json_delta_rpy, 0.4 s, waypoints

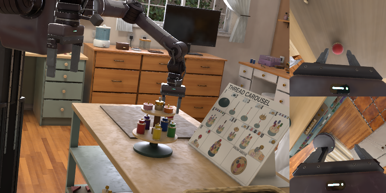R 366 -353 339, 0 0 -100, 0 -100 0, 110. L 454 522 66, 0 0 -100, -93 -37 0, 60. Base. Camera 915 -1335 542, -30 93 -22, 94 33 13

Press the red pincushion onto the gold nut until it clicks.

{"right": {"position": {"x": 0.4, "y": 0.7, "z": -0.4}, "rotation": {"roll": 0.1, "pitch": 0.1, "yaw": 0.0}}, "left": {"position": {"x": 0.3, "y": 0.1, "z": -38.3}, "rotation": {"roll": -0.1, "pitch": 0.1, "yaw": -0.1}, "grip": 0.18}, "base": {"forward": 0.1, "left": 0.0, "turn_left": 0.0}}
